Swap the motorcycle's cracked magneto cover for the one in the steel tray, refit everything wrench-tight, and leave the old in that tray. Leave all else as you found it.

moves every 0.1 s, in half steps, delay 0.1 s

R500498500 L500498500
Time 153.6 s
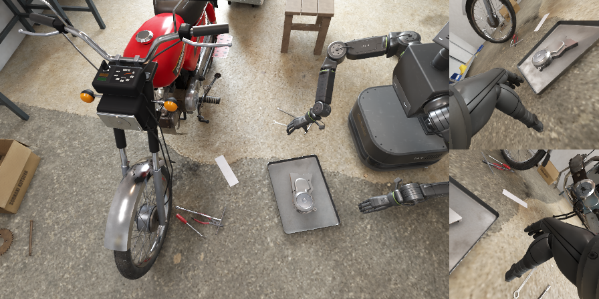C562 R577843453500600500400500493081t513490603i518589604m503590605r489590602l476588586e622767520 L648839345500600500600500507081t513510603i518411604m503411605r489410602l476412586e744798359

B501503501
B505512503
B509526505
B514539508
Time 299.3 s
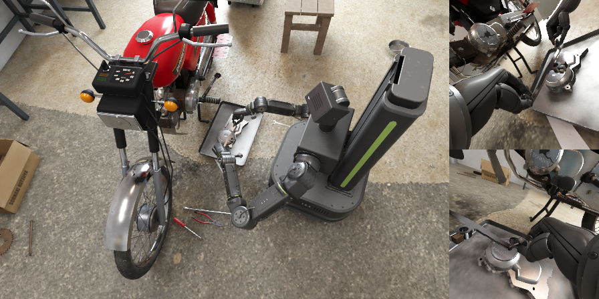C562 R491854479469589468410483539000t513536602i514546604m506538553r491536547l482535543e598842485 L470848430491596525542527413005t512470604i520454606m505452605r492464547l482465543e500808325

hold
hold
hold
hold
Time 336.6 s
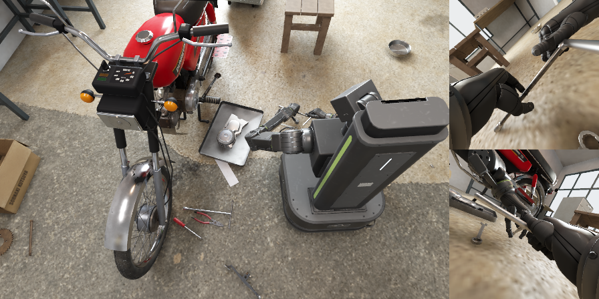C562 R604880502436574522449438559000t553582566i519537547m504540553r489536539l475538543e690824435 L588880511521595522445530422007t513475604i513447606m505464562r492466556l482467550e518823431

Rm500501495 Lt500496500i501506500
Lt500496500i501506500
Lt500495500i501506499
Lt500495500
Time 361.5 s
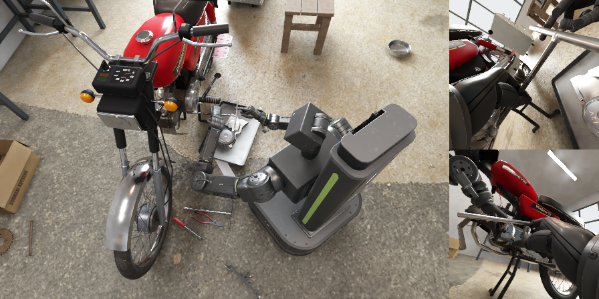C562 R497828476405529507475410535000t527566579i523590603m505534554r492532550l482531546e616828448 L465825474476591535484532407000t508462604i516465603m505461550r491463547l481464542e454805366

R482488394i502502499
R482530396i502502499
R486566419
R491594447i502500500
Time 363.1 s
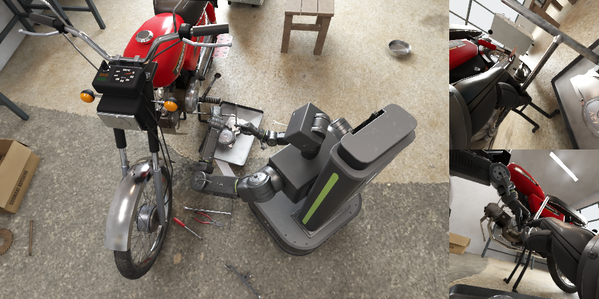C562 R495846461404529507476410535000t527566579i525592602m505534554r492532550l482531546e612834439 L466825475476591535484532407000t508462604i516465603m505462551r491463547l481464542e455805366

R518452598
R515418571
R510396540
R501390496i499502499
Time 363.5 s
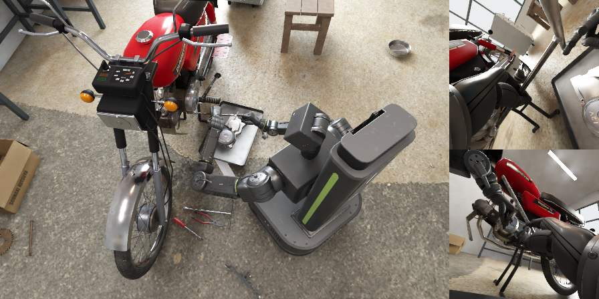C562 R497842475404529507476409535000t527566579i524590603m505534554r492532550l482531546e613828448 L466825475476591535484532407000t508462604i516465603m505462551r491463547l481464542e455805366

R493398459
R488424423i500503499
R483454400
R482498394i502502499
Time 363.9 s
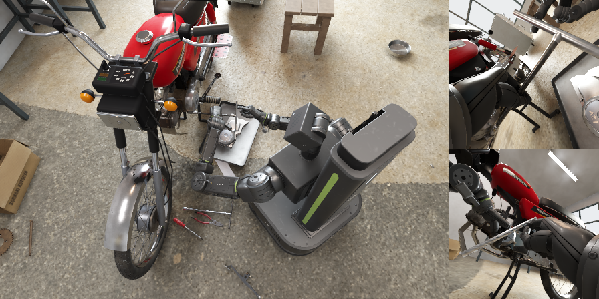C562 R497823472405529507475410535000t527566579i522591602m505534554r492532550l482531546e616830444 L465825474476591535484532407000t508462604i516465603m505461550r491463547l481464542e454805366

R482536399i502502499
R486574424i503501500
R493598454
R501606496
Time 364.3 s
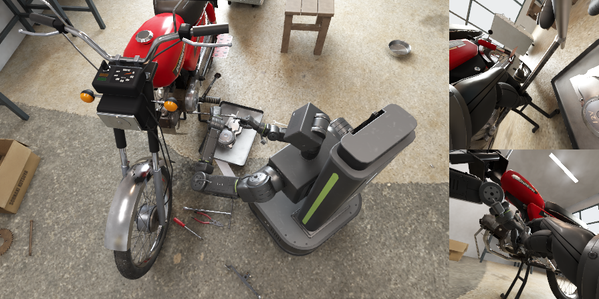C562 R494827456405529508476410535000t527566579i523596600m505534554r492532550l482531546e614837430 L465825474476591535484532407000t508463604i516465603m505462551r491463547l481464542e454805366

R508602533i501497501
R515578571
R519548597i500497501
R521502606i499496501
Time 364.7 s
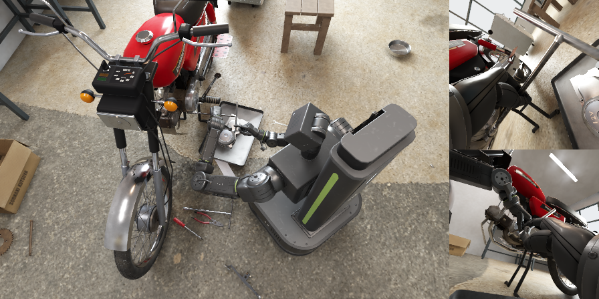C562 R495844459404528507476409535000t527566579i526595601m505534554r492532550l482531546e612835436 L466825475476591535484532407000t508463604i516465603m505462551r491463547l481464542e455805366

R520464602i498496501
R515426580
R509402550i498500501e525470538
R503392508i498501500
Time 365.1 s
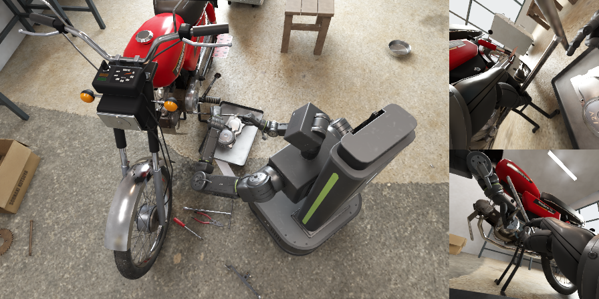C562 R498843474404528507476409535000t527566579i526590602m505534554r492532550l482531546e613829447 L466825475476591535484532407000t508462604i516465603m505462551r491463547l481464542e455805366

R495394469i498502500
R488416431
R484444406i501503499
R482486394
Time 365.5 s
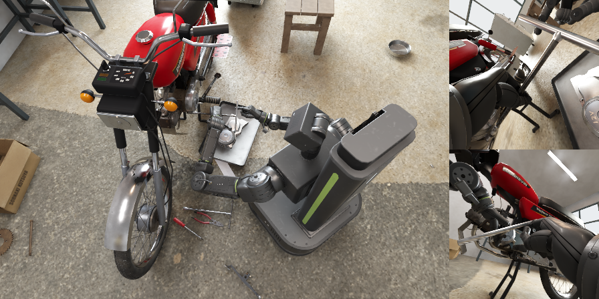C562 R497824473405529507475410535000t527566579i522590603m505534554r492532550l482531546e616829445 L465825474476591535484532407000t508462604i516465603m505461550r491463547l481464542e454805366

R482526396i502502499
R486564416i502502499 Lt510491497i500503498
R491592444i502501500
R498606485i502500500
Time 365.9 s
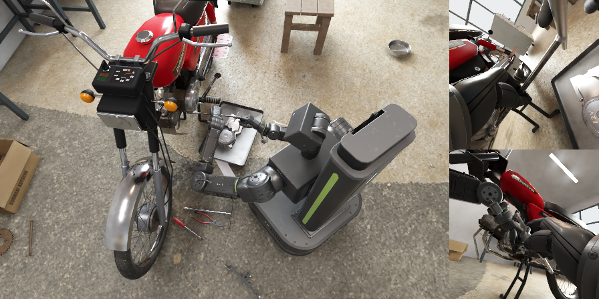C562 R495826457404529508476410535000t527566579i523594601m505534554r492532550l482531546e614837431 L465825474476591535484532407000t507463604i516465603m505462551r491463547l481464542e454805366

R506604524i502498501 Lt510490497
R514584563i501499500
R519556591i500498501
R520514605
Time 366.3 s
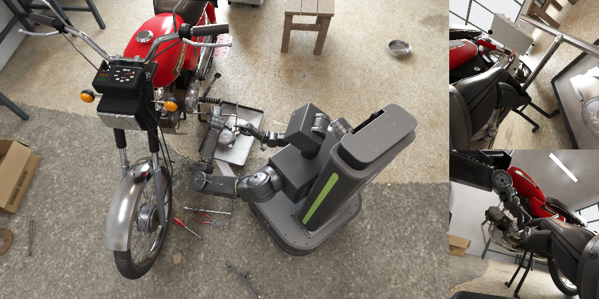C562 R495843458404528507476409535000t527566579i526594601m505534554r492532550l482531546e613835436 L466825475476591535484532407000t507462603i515465602m505462552r491463547l481464542e455805366

R520476605i499498501 Lt511492498
R517436587
R511408560i498500500
R504392520
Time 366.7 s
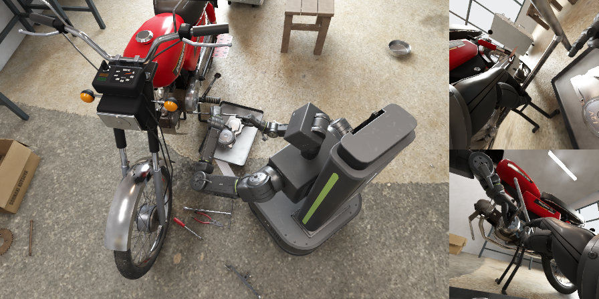C562 R498842475404528507476409535000t527566579i526591603m505534554r492532550l482531546e613829446 L466825475476591535484532407000t507462603i515464602m505462552r491463547l481464542e454805366

R499392480
R492410440
R484436412i500502499
R482474396
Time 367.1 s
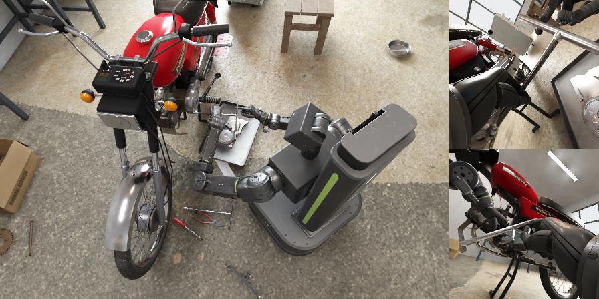C562 R498825474405529507475410535000t527566579i523591603m505534554r492532550l482531546e617829445 L465825474476591535484532407000t507462604i515465602m505462552r491463547l481464542e454805366

R482506396i501502499 Lt511491497
R488518426
Ri501500499
Ri501499500
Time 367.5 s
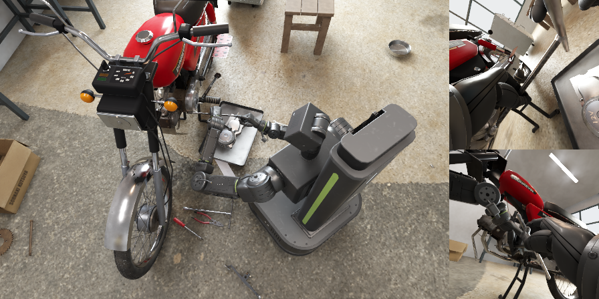C562 R495824458405529508476410535000t527566579i524593602m505534554r492532550l482531546e614837431 L465825474476591535484532407000t507462603i515465602m505462552r491463547l481464542e454805366

hold
hold
hold
Re504492517
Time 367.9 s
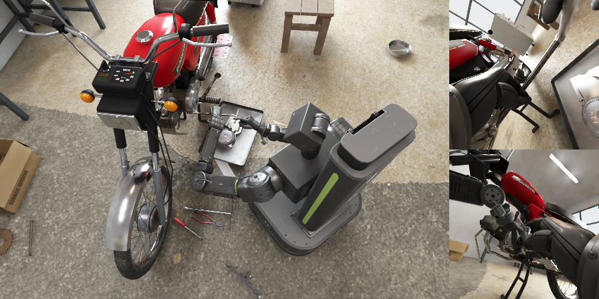C562 R495824456404529507476410535000t527566579i524592601m505534554r492532550l482531546e614837430 L465825475476591535484532407000t507462603i515465602m505462552r491463547l481464542e454805366

Re508488531
Re508482542
Re508478549
R499522489e504478544
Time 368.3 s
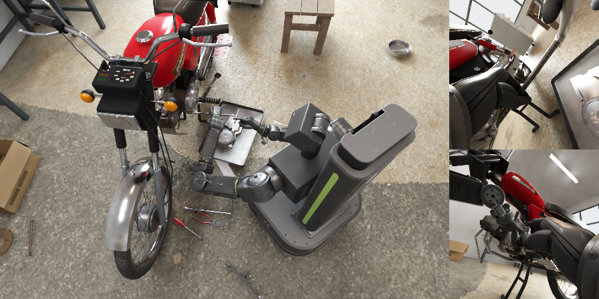C562 R495824456404528507476410535000t527566579i525592601m505534554r492532550l482531546e615836434 L465825474476591535484532407000t507462603i515465602m505462552r491463547l481464542e454805366

R495558475
R497590479
R502604501 Lt510492498
R510596538i499498501
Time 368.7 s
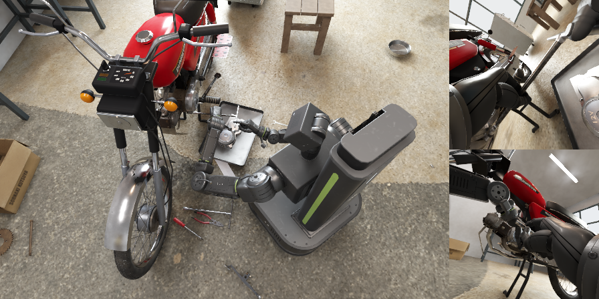C562 R494829454404528508476410535000t527566579i525594601m505534554r492532550l482531546e615833439 L465826474476591535484532407000t507462603i515465602m505462552r491463547l481464542e455805366

R515578571
R518542595i499498501 Lt511491497
R520504608i499498501
R519462599
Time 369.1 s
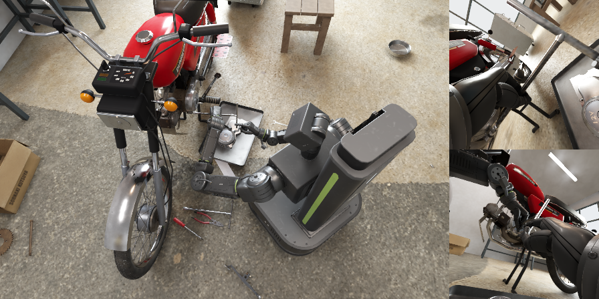C562 R496846463404528507476409535000t527566579i525593602m505534554r492532550l482531546e612830446 L466825475476591535484532407000t507462604i515465602m505462552r491463547l481464542e455805366

R517426581
R509402545e529468533 Lt510492498
R503390508i500502500
R495396466
